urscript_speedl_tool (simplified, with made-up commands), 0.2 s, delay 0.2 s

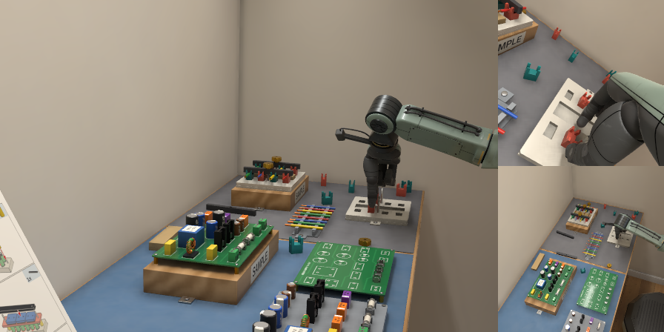R 320 418 1611, -2 100 3, 29 -2 96, 17, tips 19 31 149, 20 81 150, 8 53 78, -14 50 70. Base. Camera 1320, 0 21 98, 100 -2 0

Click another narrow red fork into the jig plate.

speedl(in_tool([0.003, 0.007, -0.049, -0.02, -0.05, -0.18]), a=5)
rq_move(253)
set_thumb([0.005, 0.065, -0.020])
set_index([0.009, -0.065, -0.020])
set_middle([0.004, 0.000, -0.019])
set_ring([0.000, 0.000, -0.012])
set_base([0.000, 0.000, 0.00])
